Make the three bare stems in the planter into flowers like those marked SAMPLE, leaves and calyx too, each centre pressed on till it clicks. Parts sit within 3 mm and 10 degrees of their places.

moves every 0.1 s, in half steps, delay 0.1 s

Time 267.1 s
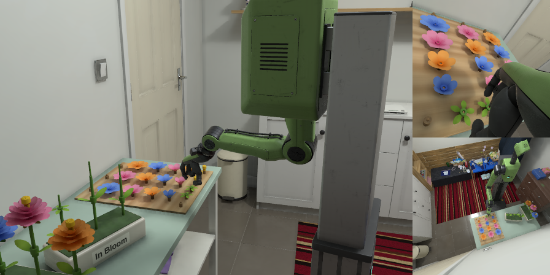C517 R483642561493600496441500580027t516517607i516576608m506544574r490540566e571591512

hold
R500508498500500500500
R498516498500498500500
R496524497500496500500
R494530497500496500500
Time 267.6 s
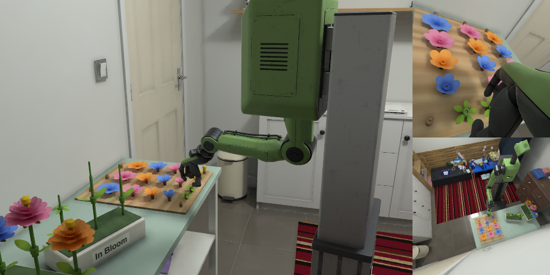C517 R482645561494600495439500580027t516517607i516576608m506544574r490540566e570591511

R494532497500496500500
R496528499500496502500
R500524498
R502520498500498500500
R504518500
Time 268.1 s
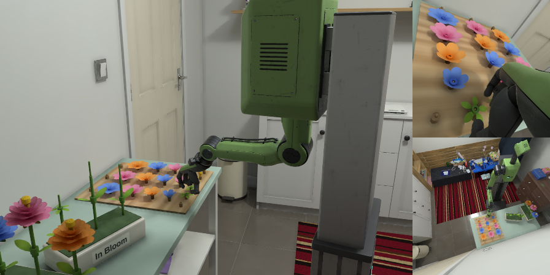C517 R480652560494600495437500578027t516517607i516576608m506544574r490540566e568591510

R502518500
R504518500500498500500
R502514498
R504508500
hold
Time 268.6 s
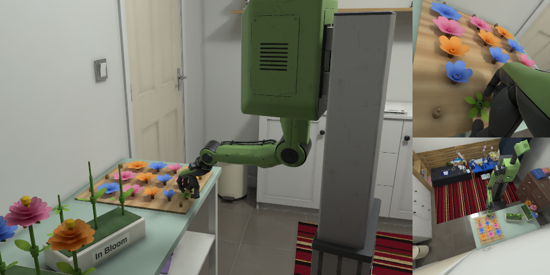C517 R480655560494600495436500577027t516517607i516576608m506544574r490540566e567592509

hold
Rt500505500i500496500
Ri501495500
Ri501495500
Ri501496500
Rt500501500i500498500
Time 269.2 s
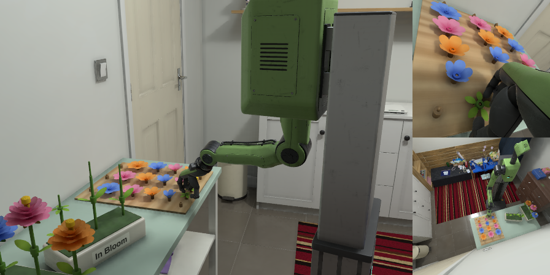C517 R480655560494600495436500577020t516522607i517571608m506544574r490540566e567592510

hold
Rt500499499i500499499
Rt500502499i500496499m500500498r500501499
Rt500500499i500499500m500500499r500501500
Rt501503499i501497499m500500498r500500499
Rt501503500i500499500m500500501r500500501
